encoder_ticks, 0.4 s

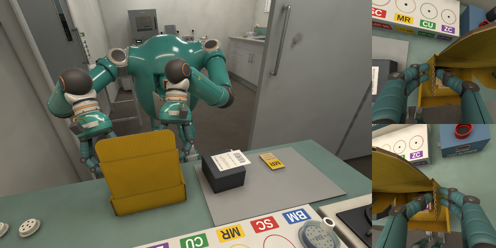R joints 69 55 -19 100 61 -92 134, 620 -238 182, 46 18 -87, -1 -98 -21, 9, tips 0 -10 142, 12 15 146, -12 17 146. L joints 86 10 -26 82 28 -102 146, 618 -62 181, 45 -19 -87, 2 -98 22, 11, tips 0 11 143, 12 -16 145, -12 -16 146. Torso joints 416. Base. Camera 1003 -90 504, -85 15 -51, 21 98 -5
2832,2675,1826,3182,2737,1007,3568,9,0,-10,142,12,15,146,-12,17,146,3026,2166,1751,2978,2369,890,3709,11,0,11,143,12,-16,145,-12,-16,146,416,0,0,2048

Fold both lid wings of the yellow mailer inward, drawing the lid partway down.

2832,2674,1824,3184,2736,1006,3570,0,0,-8,142,12,10,144,-12,11,145,3027,2165,1750,2977,2368,889,3710,0,0,9,142,12,-11,144,-12,-10,144,416,0,0,2048
